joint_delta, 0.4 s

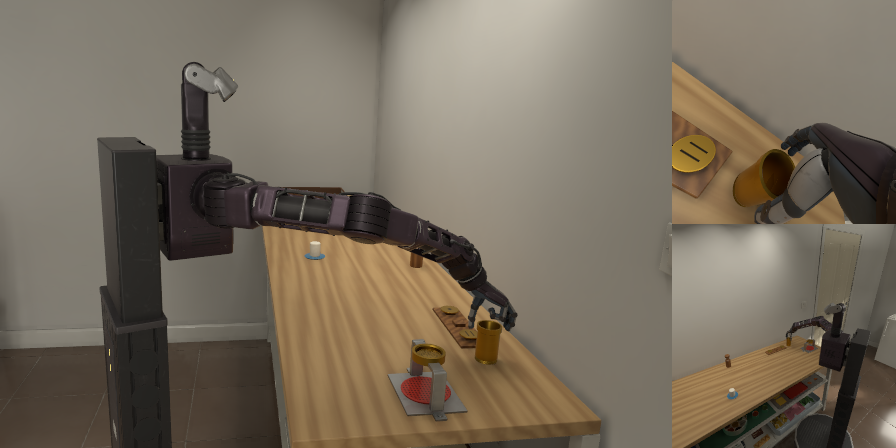R joints 94 53 -121 65 71 -40 58, 613 -423 90, 0 0 -100, 88 -47 0, 70, tips 13 -2 104, 20 81 105, 5 81 105, -8 34 55, -18 33 50. Torso joints 678. Base. Camera -301 -1295 627, 48 84 -25, 87 -48 4

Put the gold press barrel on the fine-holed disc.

R496496502490505500498487t500507500i500493500m500494500r500500500l500500500
